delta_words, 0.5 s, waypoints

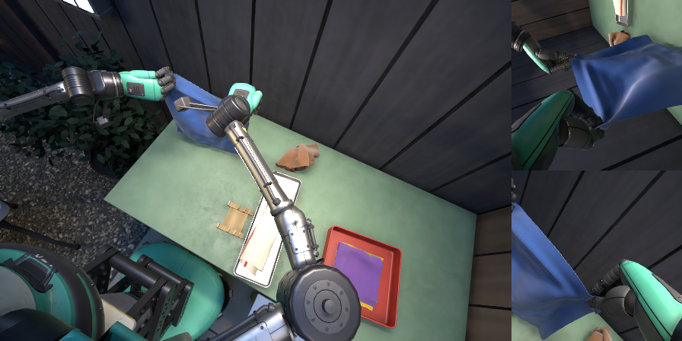R -16 510 423, 6 97 24, 20 -25 95, 0, tips 14 43 125, 24 51 126, 3 52 127, -12 47 122, -27 49 109. L -228 517 527, 34 42 84, -93 0 37, 0, tips 13 -41 124, 21 -49 125, 3 -49 126, -13 -47 122, -28 -49 109. Base. Camera 1560, 5 90 43, 100 -5 0

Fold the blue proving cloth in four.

R left 12 down 28 near 26 tipaway 0t504524490i496487494m502491495r500500500l500500500 L left 11 down 28 near 27 tipaway 0t504478491i499512495m501508496r500499500l500500500 B500500500
